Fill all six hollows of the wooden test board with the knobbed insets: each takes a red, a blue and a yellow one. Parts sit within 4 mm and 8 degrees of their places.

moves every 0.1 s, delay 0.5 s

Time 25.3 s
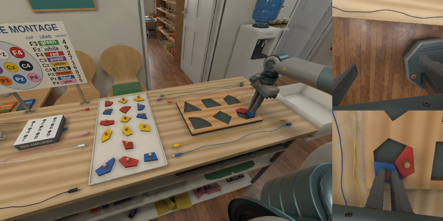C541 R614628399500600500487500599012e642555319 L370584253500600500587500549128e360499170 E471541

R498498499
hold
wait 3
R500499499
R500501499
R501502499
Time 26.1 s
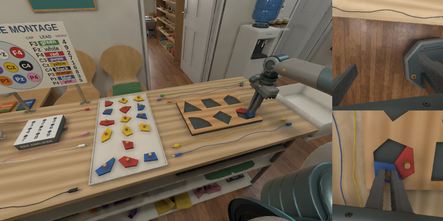C541 R614628399500600500487500599012e642555319 L370583253500600500587500549128e360499170 E471541

R501504499
R500504499
R500505499
R500505499
R501504499
R501503499
R501503499
R501502499
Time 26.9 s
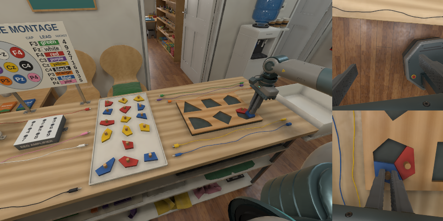C541 R614629399500600500487500599012e642555319 L370583253500600500587500549128e360499170 E471541

hold
hold
R501501499500500500516
R501500499
R501495499
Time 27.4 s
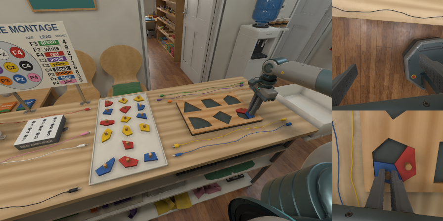C541 R614631399500600500487500599012e642555319 L370584253500600500587500549128e360499170 E471541

R499487499
R493477498500502500500
R484469497500505500500
R467469494500510500500
R452473492500515500500
R440481490500519500500
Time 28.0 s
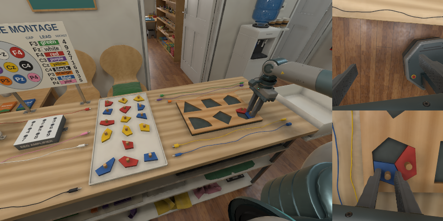C541 R614631399500600500487500599028e642555319 L370583253500600500587500549128e360499170 E471541

R435487489500521500500
R433493488500522500500
R433496487500522501500
R433498487499522501500
R433499488500522501500e475490530
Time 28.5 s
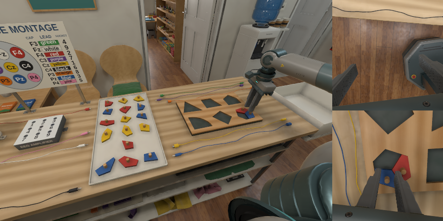C541 R600620397500600500503500600028e640553322 L370583253500600500587500549128e360499170 E471541

R433499489500522501500e472488532
R433499489500522501500
R433498488500522501500
R433498488500522501500
R433499488500522500500
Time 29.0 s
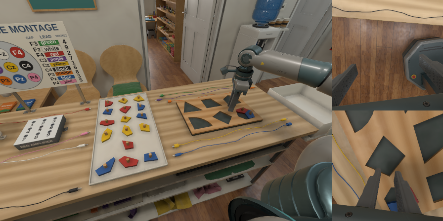C541 R575618392500600500531500595028e633551332 L370584253500600500587500549128e360499170 E471541

R433499488500521500500e455488535
R433499488500521501500
R433499489500522501500
R434499488500522501500
R433499488500522501500
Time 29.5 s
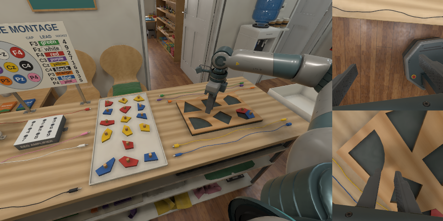C541 R547618388500600500560500580028e618546346 L370584252500600500587500549128e360499170 E471541

R433499488500522501500e441492527
R434499489500522501500e440492524
R434500489500522501500e438492521
R434502489500521501500
R435504489500520500500
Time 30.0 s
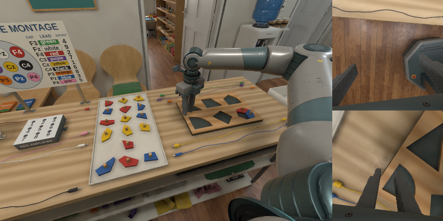C541 R519617383501600500582500558028e597542359 L370583252500600500587500549128e360498170 E471541

R437507489501517500500
R447512490501513501500
R459515492501509501500
R475515495500505501500
R488514498
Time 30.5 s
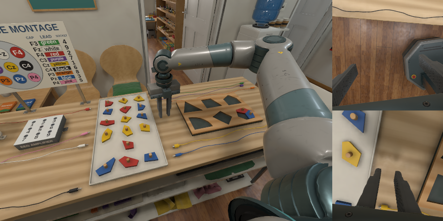C541 R491618378500600500596500529028e572539368 L370584252500600500587500549128e361499170 E471541

R496509499
hold
hold
hold
hold
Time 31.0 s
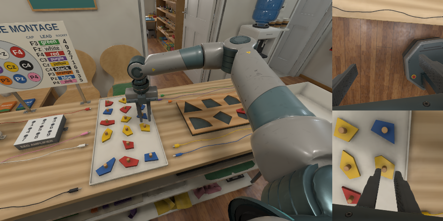C541 R472624375501600500599499514028e556542370 L370584252500600500587500549128e361499169 E471541

hold
hold
R503500500
hold
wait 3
R501506499
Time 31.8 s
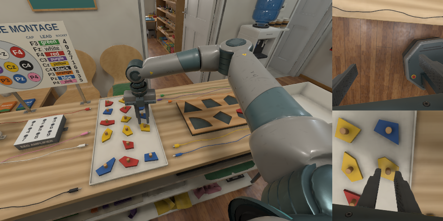C541 R472626374500600500599500514028e555543370 L370584252500600500587500549128e361499169 E471541

R501512499
R501517499
R501516499
R501512500
R501508500
L501499499
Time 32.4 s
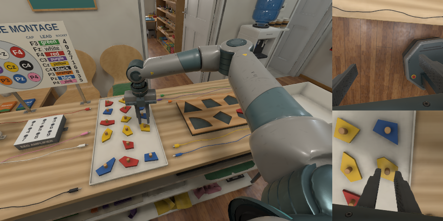C541 R472627375500600500599500514028e556544370 L370584252500600500587500549128e361499169 E471541

R501501499500500500479
hold
hold
hold
hold
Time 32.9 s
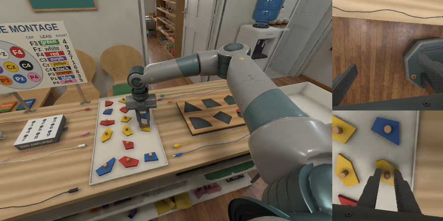C541 R472633375500600500599500514028e555547370 L370584252500600500587500549128e361499169 E471541

R501495500
R502489500e501491499
R506478501500496500500
R514470501500491500500
R529467503500481500500
R544470506500471500500
R555478508500464500500
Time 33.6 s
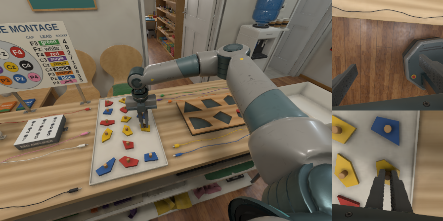C541 R472632374500600500599500514012e555546370 L370584252500600500587500549128e361499169 E471541

R561485508500461500500
R563491508500460500500e557500486
R563495508499460500500
R563498509499460499500
R563500509500460499500
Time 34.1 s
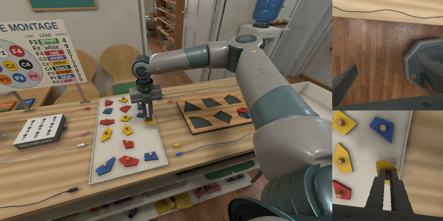C541 R482620376500600500593500537012e569540368 L370583252500600500587500549128e361499169 E471541

R563499509500459499500
R564499508500459500500
R564499508500459500500
R564500508500459500500e545505471
R563499508500459499500
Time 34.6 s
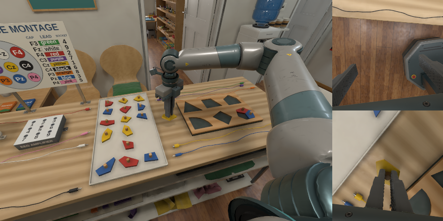C541 R508618380500600500557500582012e593542361 L370584252500600500587500549128e360499169 E471541

R563499509500460499500
R563499509500460499500
R563499509500459500500
R563499509500459500500
R563499508501459499500
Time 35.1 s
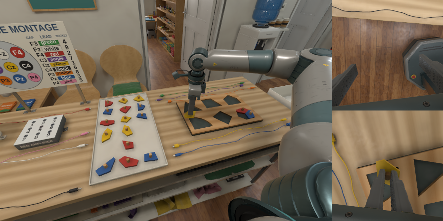C541 R537618385499600500495500600012e614545349 L370584252500600500587500549128e360499169 E471541

R563500508501459499500
R563500508501459499500
R563501508500460499500
R562502508500460499500
R561506508500463499500
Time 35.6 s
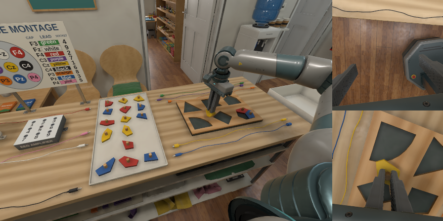C541 R560618389499600500445500584012e629549336 L370584252500600500587500549128e360499170 E471541

R558510508500467499500
R548516506501474500500
R535519504501482500500
R521518502501490499500
R510514501
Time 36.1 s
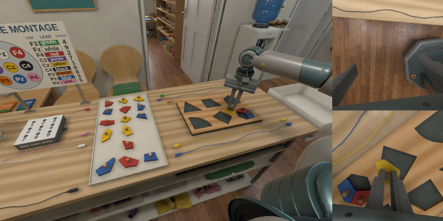C541 R589619394500600500406500535012e638553325 L370584252500600500587500549128e360499170 E471541

R503508500
hold
R500500499500500500500
hold
hold
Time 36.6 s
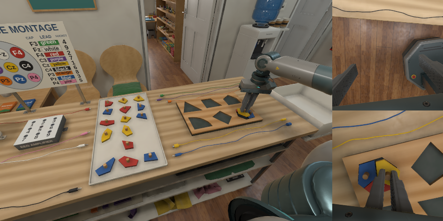C541 R603626396500600500401500510012e641554320 L370584253500600500587500549128e360499170 E471541

hold
hold
R499499498
R498499498
hold
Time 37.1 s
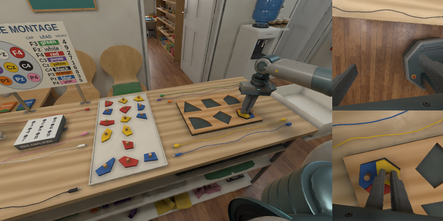C541 R603628396500600500400500510012e641554320 L370584253500600500587500549128e360499170 E471541

hold
hold
hold
R500499499
R500501499
R500503499
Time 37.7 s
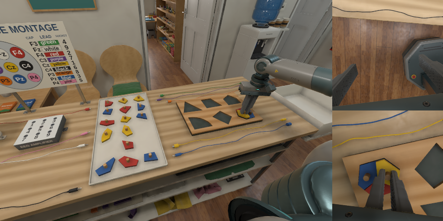C541 R603628396500600500400500510012e641554320 L370584253500600500587500549128e360499170 E471541

R500504499
R500504499
R500504499
R500505499
R500505499
R500504499
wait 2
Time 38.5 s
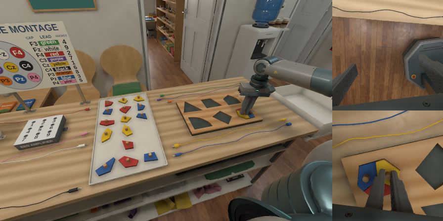C541 R603630396500600500400500510012e641554321 L370584253500600500587500549128e360499170 E471541

R500500499500500500516
hold
hold
hold
hold
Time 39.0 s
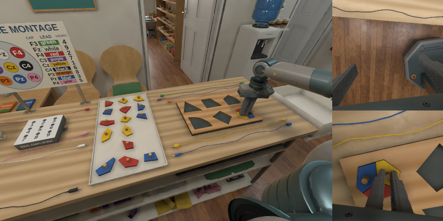C541 R603631396500600500400500510012e641554321 L370584253500600500587500549128e360499170 E471541

R500494499
R499489499
R494478497500502500500
R486470493500504500500
R471468486500508500500
R457472478500512500500
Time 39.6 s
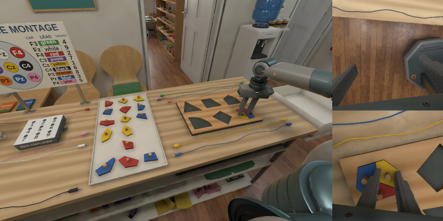C541 R603631396500600500400500510028e641554321 L370584253500600500587500549128e360499170 E471541

R446480473500516500500
R441488470500517500500
R439493470500518501500
R438497469499518501500
R438498469499519501500e482493524 Le500500502
